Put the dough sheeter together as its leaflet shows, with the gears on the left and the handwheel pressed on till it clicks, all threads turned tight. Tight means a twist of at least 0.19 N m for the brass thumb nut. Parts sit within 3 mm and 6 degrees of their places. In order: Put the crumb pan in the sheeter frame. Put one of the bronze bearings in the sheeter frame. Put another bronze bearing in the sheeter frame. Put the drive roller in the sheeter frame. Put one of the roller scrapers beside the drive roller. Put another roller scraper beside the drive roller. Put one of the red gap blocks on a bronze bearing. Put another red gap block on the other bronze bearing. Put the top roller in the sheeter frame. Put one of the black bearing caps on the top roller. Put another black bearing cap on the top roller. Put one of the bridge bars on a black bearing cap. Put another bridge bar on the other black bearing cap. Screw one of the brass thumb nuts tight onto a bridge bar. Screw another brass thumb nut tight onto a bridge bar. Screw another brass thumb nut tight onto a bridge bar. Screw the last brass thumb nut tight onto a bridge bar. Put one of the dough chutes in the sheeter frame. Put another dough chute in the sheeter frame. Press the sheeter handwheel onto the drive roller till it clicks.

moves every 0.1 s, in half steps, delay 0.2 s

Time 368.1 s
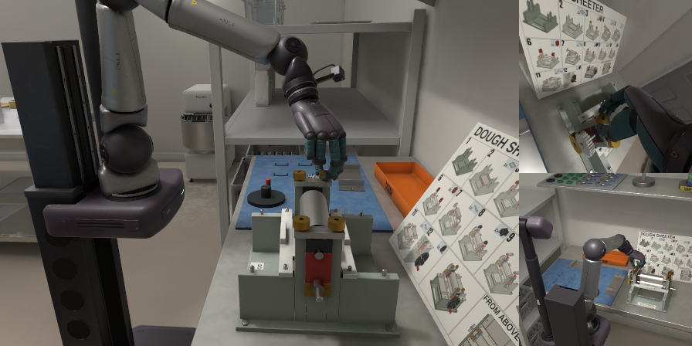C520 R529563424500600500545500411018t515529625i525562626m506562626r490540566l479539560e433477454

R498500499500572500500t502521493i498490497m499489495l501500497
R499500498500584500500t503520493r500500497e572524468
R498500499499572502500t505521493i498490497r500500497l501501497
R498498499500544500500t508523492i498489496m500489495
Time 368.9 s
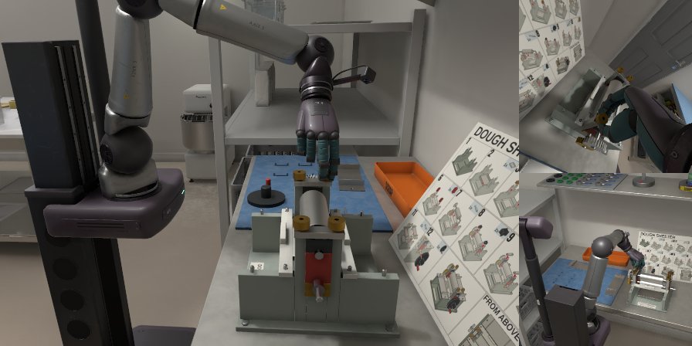C520 R529563424500600500495500400014t510531624i525560625m507560625r490540560l479540554e444481449

hold
hold
R499498498500526500500t513528489r499501499l500501499
R499498498500550500500
R500498500500570500500
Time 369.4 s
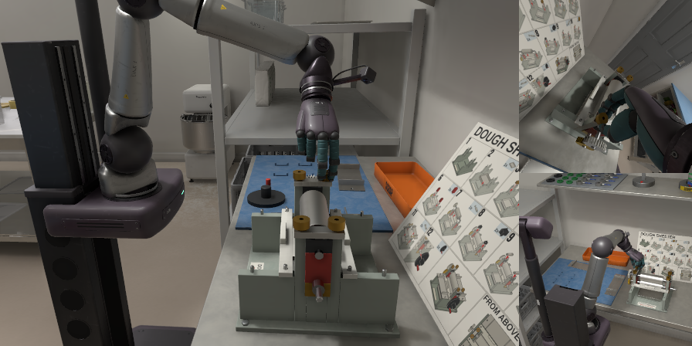C520 R529563424500600500492500400013t510532624i524560625m505559625r490541557l479541552e445481448

R502498499500574500500t514528488i497486494m500490495r500502499
R501498498500554500500
R501498498500532500500t518527488i496485494
hold
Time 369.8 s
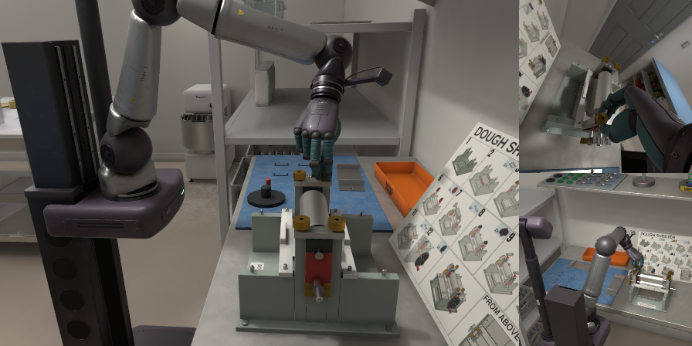C520 R529563424500600500456500410010t506534623i525560625m505558624r490543556l478541551e455485447

Rt521526489
hold
Rt522527489i496484494
hold
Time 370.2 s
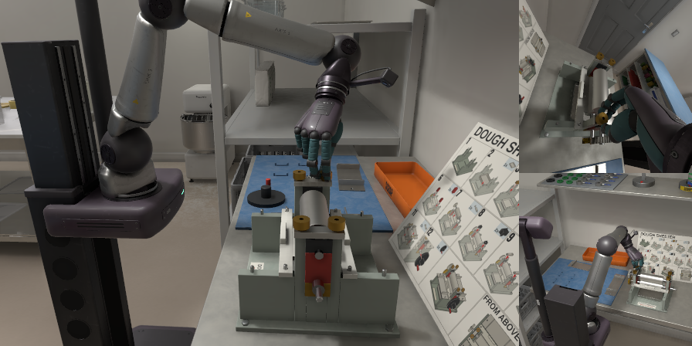C520 R529563424500600500452500412010t506534623i525560625m505558624r490543556l478541551e456486447

hold
R499498498502518499500e514510490
R499498498502534499500
R501498498502534499500
Rt521526488i497482492m501494497
Ri497481492m501498499
